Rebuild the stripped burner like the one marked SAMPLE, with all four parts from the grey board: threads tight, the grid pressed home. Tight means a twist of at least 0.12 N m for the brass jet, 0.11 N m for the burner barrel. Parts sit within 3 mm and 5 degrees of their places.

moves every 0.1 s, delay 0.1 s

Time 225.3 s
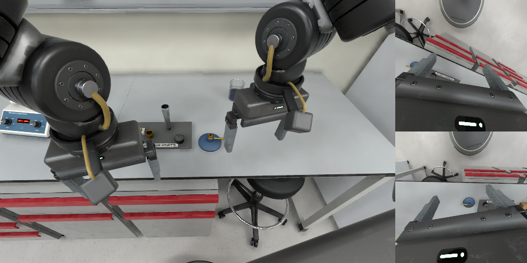C547 R528576310500600500404500473110e589501326 L464578287500600500404500473110e402495285

hold
B500500495
B502500482
B504500464
R502500501 L502500501 B505500449
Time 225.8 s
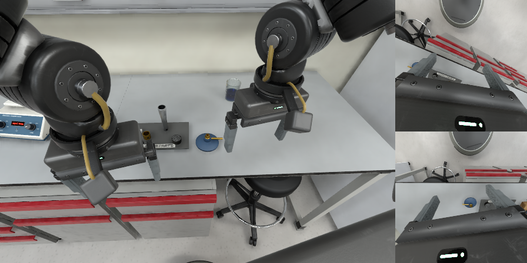C547 R528575310500600500404500473110e588502327 L464578287500600500404500473110e402495284

B505500438
R503500500 B506500434
B506500435
B506500441
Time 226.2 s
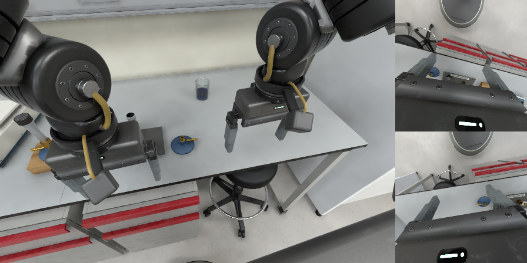C547 R528576310500600500404500473110e586501327 L464578287500600500404500473110e401495282

B505500452
B503500469
R498500500 B501500487
hold
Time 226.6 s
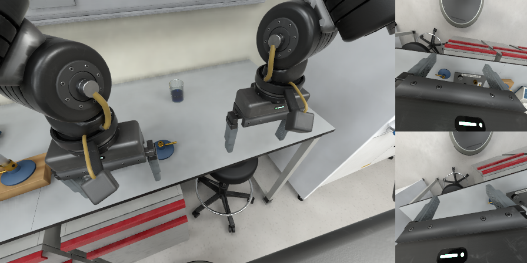C547 R528576310500600500404499473110e588501326 L464578287500600500404500473110e402495284

hold
L498500499
hold
hold
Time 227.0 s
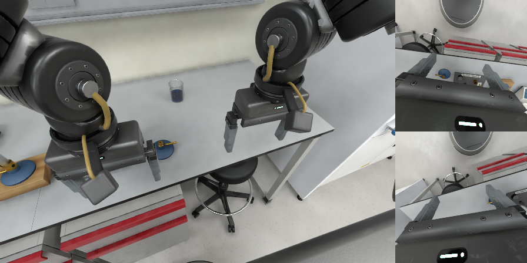C547 R528576310500600500404500473110e589501326 L464578287500600500404500473110e403495285

hold
hold
hold
R495503502502500501460 L494503504500487500460
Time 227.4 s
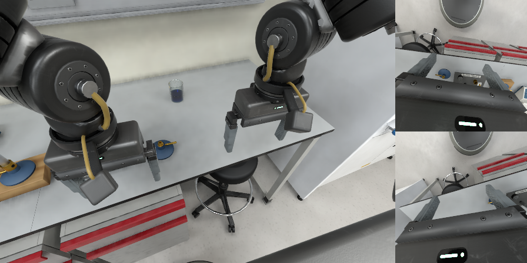C547 R528576310500600500404500473110e589501326 L464578287500600500404500473110e402495285

R490507506504499502460e490496501 L488506510500473500460e489504498
R481514510507499502460e480491501 L477511518500458500460e483501492
R473519514508499503460e471487500 L468515524500449500460e477505492
R467523516509499503460e463490503 L462518527500444500460e473514496
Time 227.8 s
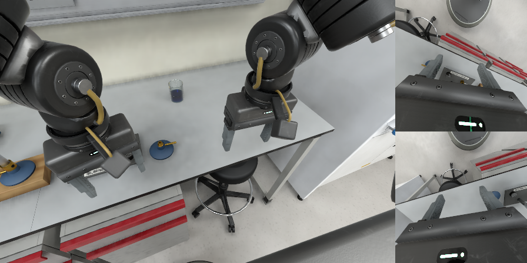C547 R523579313497600506404499472075e584500326 L458581292500600500423500437076e398495284

R464524517509499504472e459493505 L460520529500444500460e474514496
R463525518509499504500e455498506 L460520530501444500500e477511493
R465525519509499504500e455505509 L461519531501444501500e478513495
R466526519510499504500e454513511 L462519530501443501500e478519498
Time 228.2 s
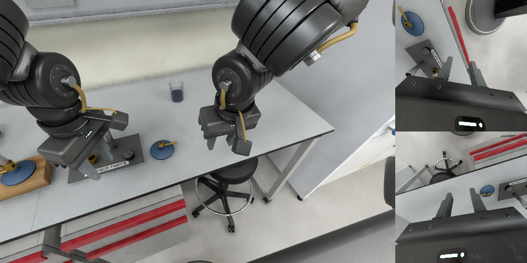C547 R510589320493598518404499471040e569497328 L443589304500600499488499401033e389500281

R465526518510499504500 L461520530500443501500e480519499
R464526518510499503500 L460520530500443500500e485512497
R464526519509499503500 L460520531501444500500e487512498
R466527519509499504500e457515502 L461520530501444501500e487517500
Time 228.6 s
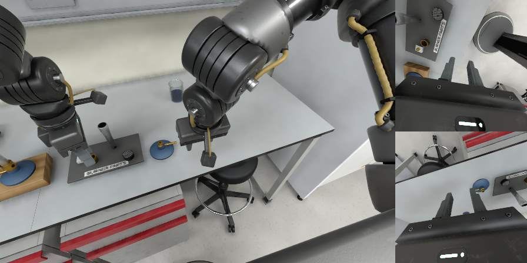C547 R496599327489595530405499469040e551503332 L427597315500600499562499421030e381507281

R467527519510499504500e458514499 L462521529501443501500e487523503
R468527519510499504500e459518499 L463522530501443501500e489524504
R468528519510499503500 L463523529501444500500e491525506
R469529520510499503500 L464525529501444500500
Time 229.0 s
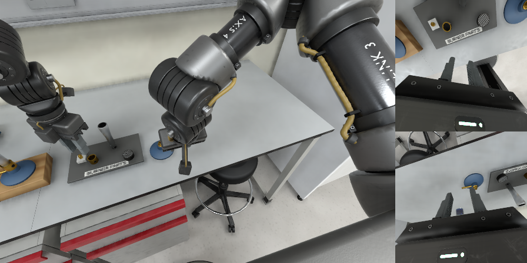C547 R483610335484590542405498468040e535510333 L412605327500600499599500488030e376515282

R470530520510498503500 L465527528501444501500
R473530520509499503500 L467529527500444501500
R476530520509499503500 L470531525500444500500
R480529519510499504500 L475533521501443500500
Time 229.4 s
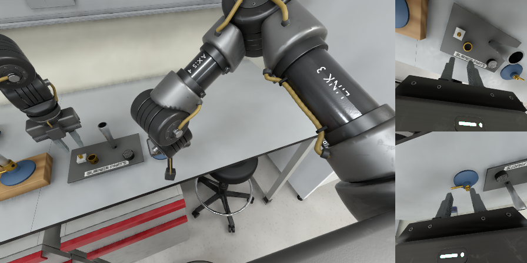C547 R471622343481583552406499467040e522522334 L398616338500600499580500561030e374526285

R484527517510499504500e487536504 L481532516501444501500
R490521514510499503500 L488528510501444501500
R495516511509499503500 L494522506501446500500e502515505
R498510507507499502500 L498516503501458500500e502507503
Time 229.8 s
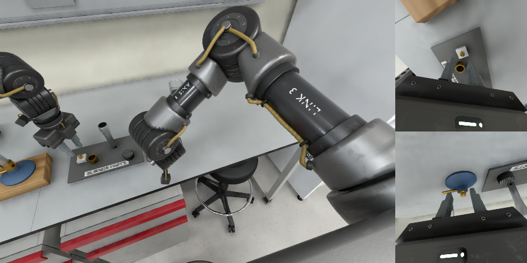C547 R466632349477575562406500465040e516535334 L391628343500600499515500599030e373539288

R499507504505499501500 L500509501500474500500
L501505500500488500500
R500502501 L500502500
hold
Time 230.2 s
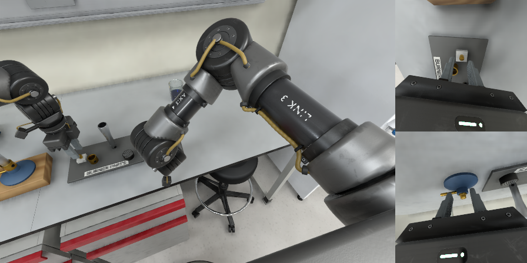C547 R465634351475571566407501464040e513539334 L390632344500600500481500598030e374541289

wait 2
R500500500
R500501500 L500501500
R499507501 L499507500
R499514502 L498513500
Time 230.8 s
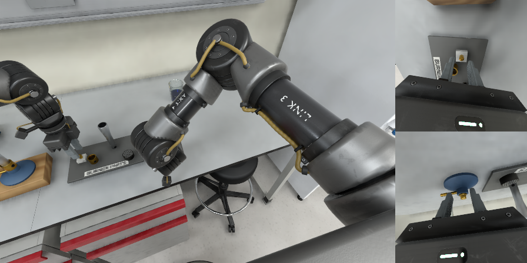C547 R465634351475571566407501464040e513540334 L390632344500600500482500598030e374541289

R499516502 L498514500
R499513501 L499512500
R500508500 L500507499
R500504500 L501504499
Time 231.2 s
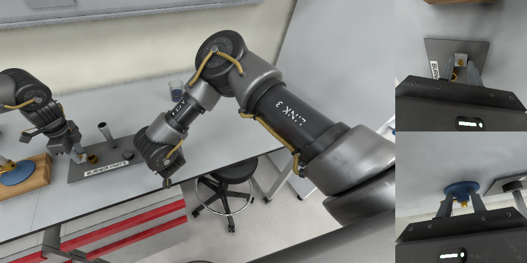C547 R464640352475571566407501464040e512544334 L390637344500600500482500598030e374544290

hold
hold
hold
L500500501500500500470
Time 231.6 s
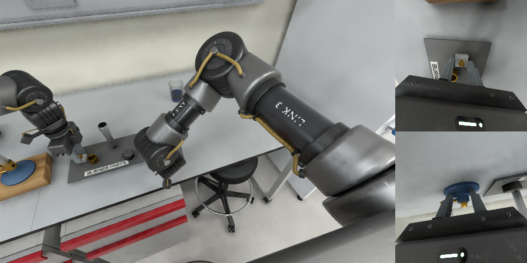C547 R464640352475570567407500464040e512545334 L390638344500600500482500598030e374545290

hold
hold
hold
hold
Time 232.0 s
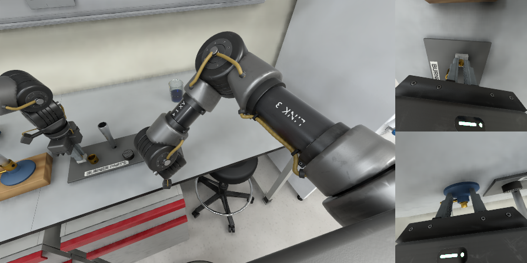C547 R464640352475570567407500464040e512545335 L390638344500600500482500598012e374545290

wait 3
L500491500
L500479500500499500500
R501502501 L502463501500494500500
L506452502500488500500e505464497
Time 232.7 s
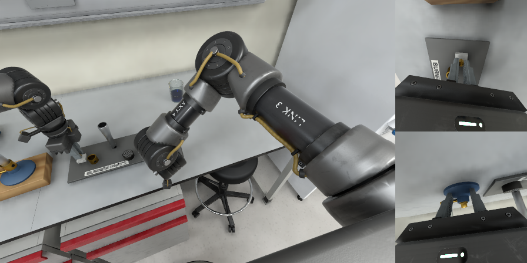C547 R464640352475570566407500464040e512545334 L390634344500600500481500598011e373543289

L514449503499482500500e513456500
L524453504499478500500e518460503
L536463507499477500500e524468507
L544472509500476500500e527477511
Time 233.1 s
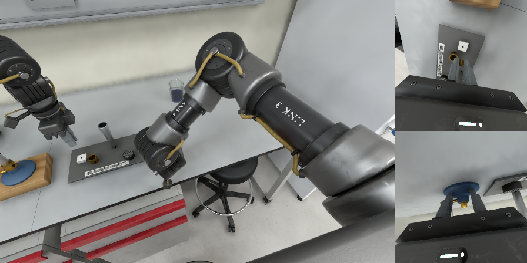C547 R464640352475570566407500464040e512545335 L395616345500600500460500592011e377529289

L551481511500476500500e533482515
L555488511500476500500e535488517
L558495511500476499500e537495519
L559499512500476499500e541497519
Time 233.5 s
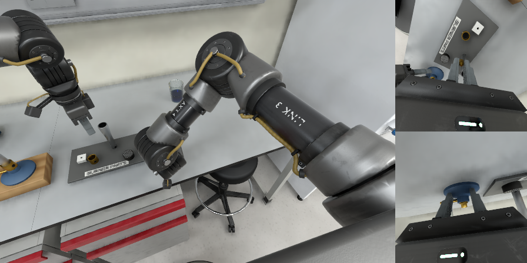C547 R464640352475570566407500464040e512545335 L414607349500600500433500574011e389521295

L560503512500476499500e544502520
L559506512500476500500e544507519
L559511511500475500500e544513518
L556516511500475500500e546513516
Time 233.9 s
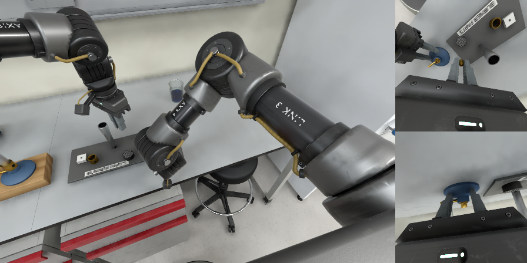C547 R464640352475570566407500464040e512545335 L437608353500600500413500548011e406521302

L551522510500476500500e543516513
L543527508500476500500
L531531506501476499500
L518531504501476499500
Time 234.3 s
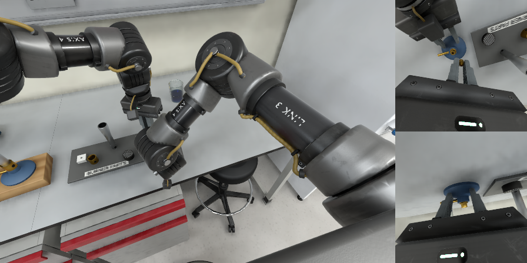C547 R464640352474570566407500464040e512545335 L457616356499600499401500517011e424528308

L507523502501476500500
L502514501500477500500
L500507501500482500500
L500505500500489500500
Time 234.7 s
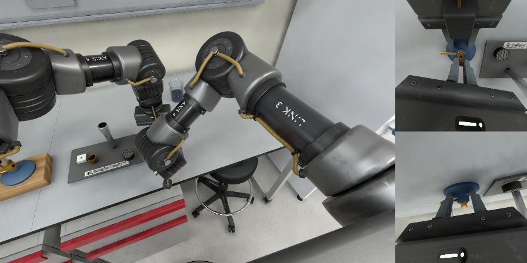C547 R464640352475570566407500464040e513545334 L462625357500600500401500484011e427538310

L500504500500495500500
hold
hold
hold
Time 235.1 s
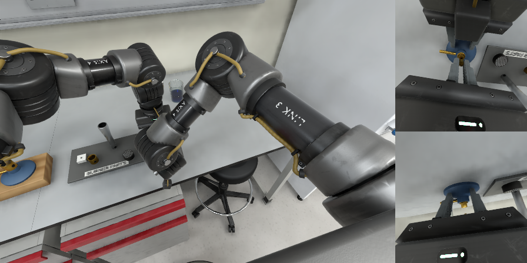C547 R464640352475570566407500464040e512545335 L462627357500600500403500474011e427539311

L500503499
L501505498
L501508499
L500509500
L500509500
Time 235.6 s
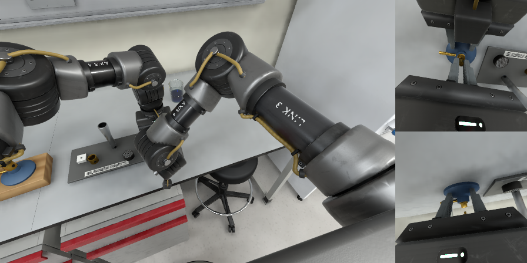C547 R464640352475570566407500464040e512545335 L462628357500600500403500474011e427540311

L500507500
L500504501
L500504501
hold
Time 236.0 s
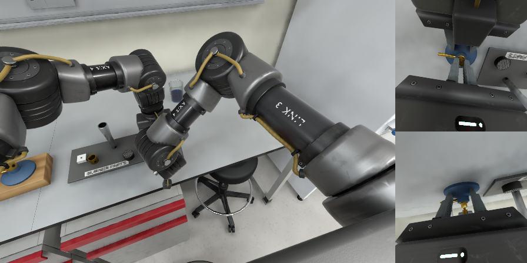C547 R464640352475570566407500464040e512545335 L462630357500600500403500474011e427542311

hold
R500502501 L500501501
L500497501
L500496501
L500496500
L500498500
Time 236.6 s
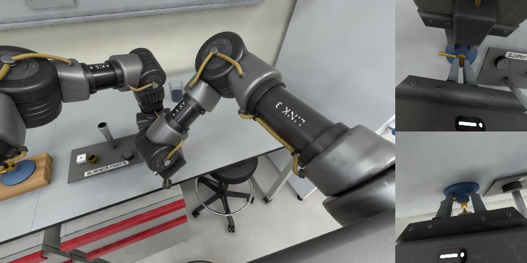C547 R464640352475570566407500464040e512545334 L462629357500600500403500474011e427541311

hold
hold
L500500500
hold
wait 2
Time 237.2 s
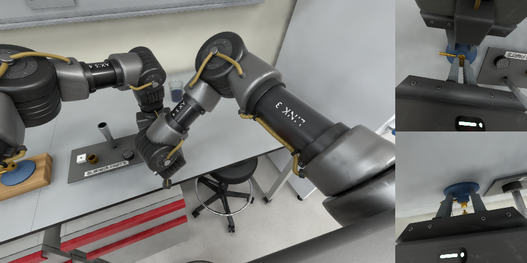C547 R464640352475570566407500464040e512545334 L463629357500600500403500474011e427541311

L499502501
L498505502
L499506501
L500506501
hold
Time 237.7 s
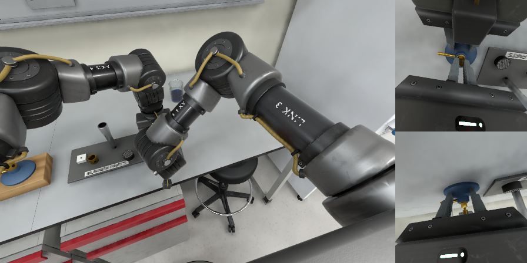C547 R464640352475570566407500464040e512545334 L462630357500600500403500474012e427542311

L500502500
hold
hold
L500502500500517500500e501493499
L500502500500535500500
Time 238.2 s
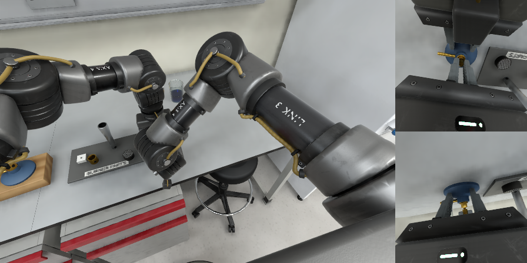C547 R464640352475570566407500464040e512545334 L462631357500600500403500474011e427542311

L500502500500550500500
L500502500500557500500
L500502500500560501500e507485498
L500502500500562501500
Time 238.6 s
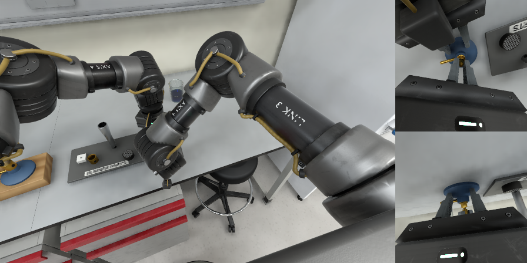C547 R464640352475570566407500464040e512545335 L462630357500600501405500532011e427538311

L500502500499561501500e505494499
L501502499499561501500
L501502499500561500500e500500500
L501502499500561500500e500503501
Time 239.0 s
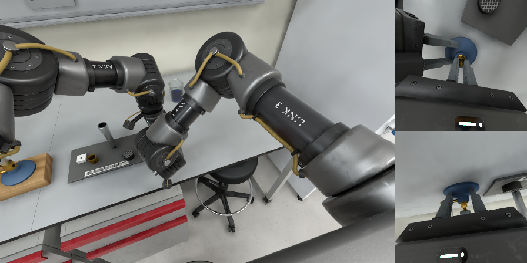C547 R464640352475570566407500464040e512545334 L462631357500600500459500591011e430534310

L501502499500561500500e499504501
L501502499500561500500e502502501
L501502499500561500500e500500500
L501502499500561501500e501500500
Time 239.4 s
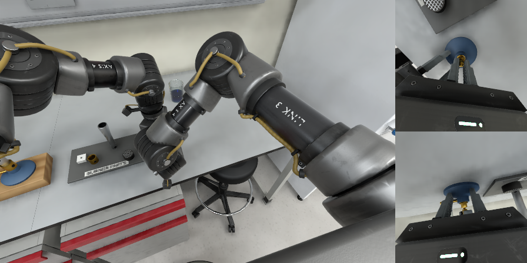C547 R464640352475570566407500464040e512545334 L462631357500600500540500592011e430534310

L501502499499561501500e501502500
L500502499499561500500e500504501
L500502499499561500500e499501500
L500502499499561500500e500500500
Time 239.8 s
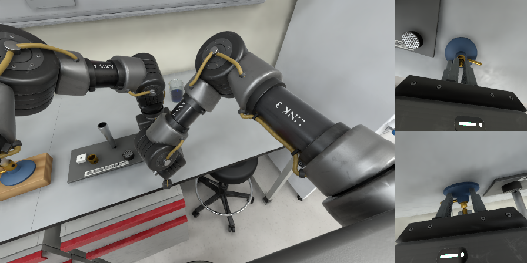C547 R464640352475570566407500464040e512545334 L462631357500600500594500533011e430535310

L500502499499561500500e500501500
L500502499499561500500e500501500
L500502499500561500500e498501500
L500502499500561501500e500501500
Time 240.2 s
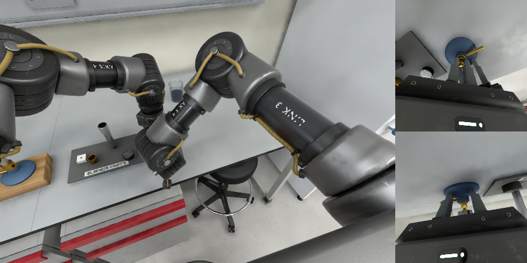C547 R464640352475570566407500464040e512545334 L462631357500600500588500452011e430534310

L500502499500562501500e501500500
L500502499499561501500e501501500
L500502499499561500500e500500500
L500502499499562500500e501499500
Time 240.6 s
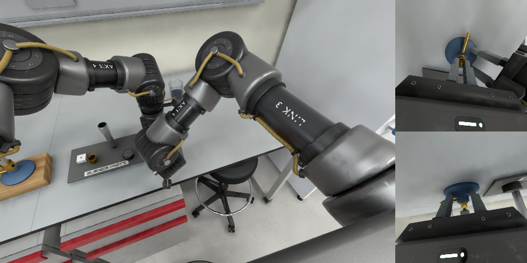C547 R464640352475570566407500464040e512545334 L462631357500600501525501403011e430534310

L500502499500562500500
L500502499500559501500
L500502499499550501500
L500502499499537501500
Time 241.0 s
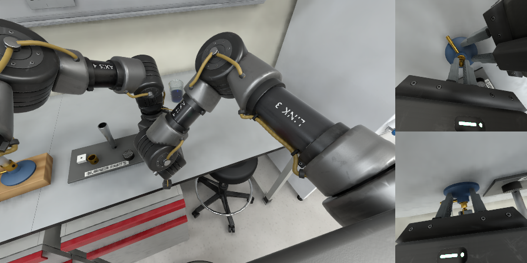C547 R464640352475570566407500464040e512545335 L462631357500600501446501416011e431532309

L500502499499521500500
hold
hold
hold
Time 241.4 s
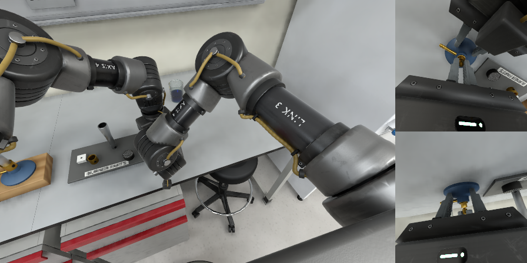C547 R464640352475570566407500464040e512545334 L462631357500600500421500439011e433530309

L500502499500500500513
hold
hold
hold
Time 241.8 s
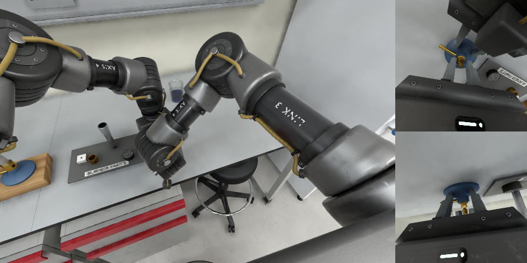C547 R464640352475570566407500464040e512545335 L462631357500600501420500440024e433530309

L499500501499491500500
L499500501500475500500
L500501501500458500500
L500501501500448500500
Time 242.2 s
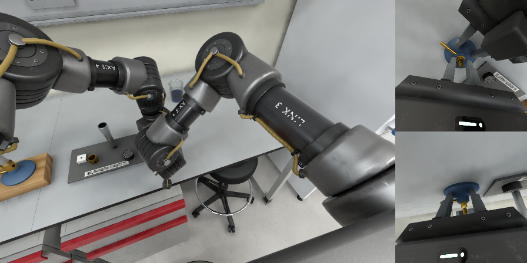C547 R464640352475570566407500464040e512545334 L462631357500600500435500424024e432531309

L500501500500444500500
L500500501500442500500
L500501500500441500500
L500501501500440500500
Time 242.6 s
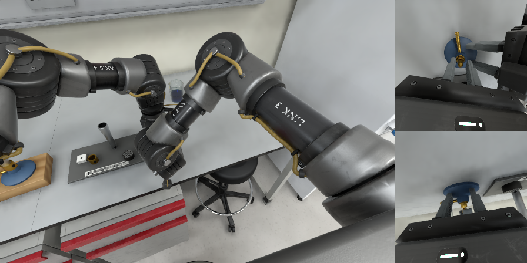C547 R464640352475570566407500464040e512545335 L462631357500600500506500400024e429536310

L500501500500441500500
L500500501500441500500
L499500500500441500500e497510501
L499501500500441500500e497503500
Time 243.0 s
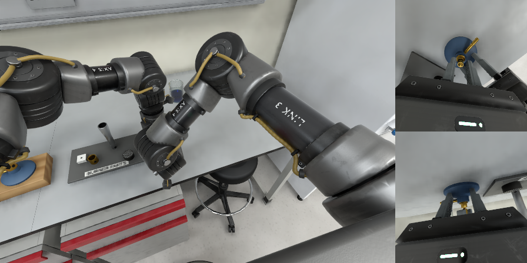C547 R464640352475570566407500464040e512545334 L462632357500600500577500436024e427542311

L500501500501441500500e499500500
L501501501500441500500e501500500
L500500501500441500500e500501500
L500501500500441500500e500501500
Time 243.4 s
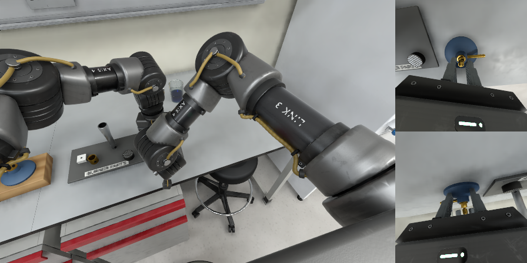C547 R464640352475570566407500464040e512545335 L462632357500600500599500511024e427543311

L500501500500441500500e500500500
L500501500500441500500e501499500
L500500501500441500500e500500500
L500500500500442500500e499501500
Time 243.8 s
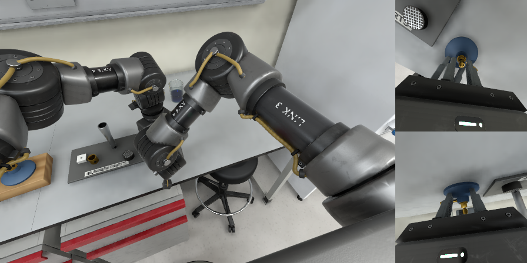C547 R464640352475570566407500464040e512545334 L462632357500600500561500580024e427543311

L500501500500441500500e501500500
L500501501500441500500e499501500
L500500501500441499500e499500500
L500500501500441499500e499500500
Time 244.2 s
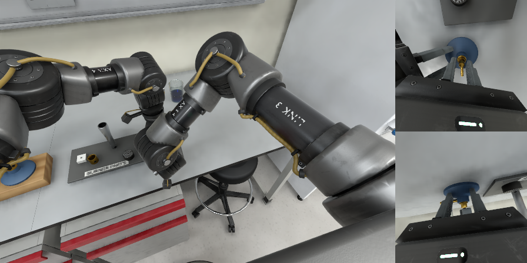C547 R464640352475570566407500464040e512545334 L462632357500600500485500599024e427543311

L500501500500447500500e500500500
L500501500500458500500e501499500
L500501500500472500500
L500500501500487500500
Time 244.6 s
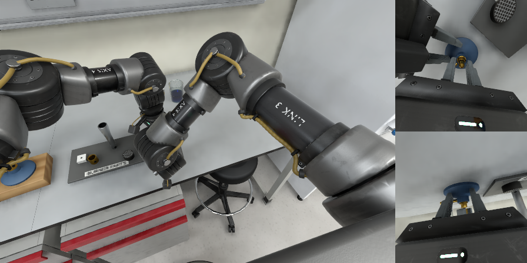C547 R464640352475570566407500464040e512545335 L462632357500600500427500569024e427543311

hold
hold
L500501500500501500476
hold
L500500500500500500500
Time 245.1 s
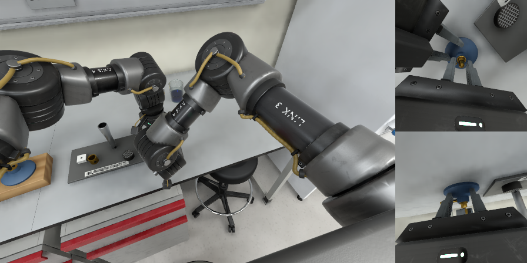C547 R464640352475570566407500464040e512545334 L462632357500600500423500564024e427543311

hold
L500500500
hold
R500502501500501500500 L500500500500509500500e500493499
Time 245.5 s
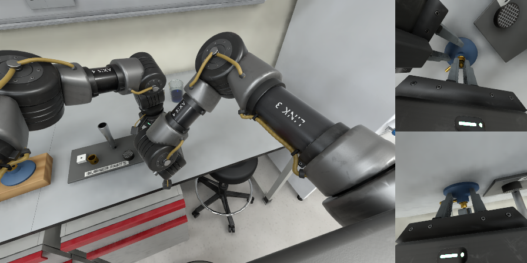C547 R464640352475570566407500464040e512545334 L462632357500600500423500564012e427543311

L500500500500525500500
L500500500500541500500
L500500500500552500500
L500500500500557500500
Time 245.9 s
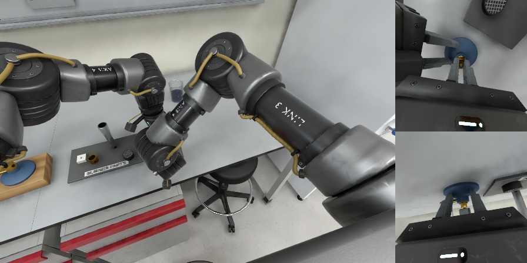C547 R464640352475570566406500465040e512545334 L462632357500600500452500588011e427540311

L500500499500559500500
L500500499500559501500
L500500499500560501500e504494499
L500500499499560501500e503500500
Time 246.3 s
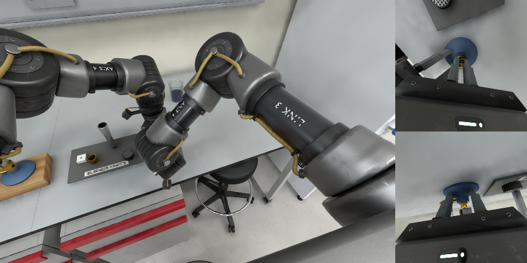C547 R464640352475570566406500465040e512545334 L462632357500600500529500596012e429536310

L500500499499560500500
L500500499500558500500e500499500
L500500499500559500500e498501500
L499500499500559500500e498503501
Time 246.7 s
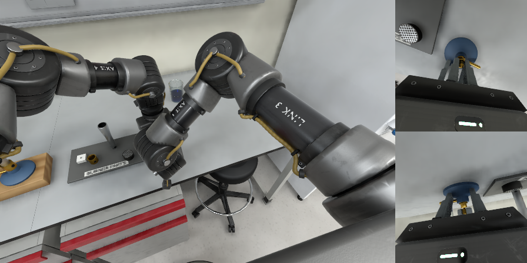C547 R464640352475570566406500465040e512545334 L462632357500600500590500544011e430535310

L499500499499559501500e500501500
L499500499500559501500e501500500
L499500499500559501500e501500500
L499500499500559500500e500499500
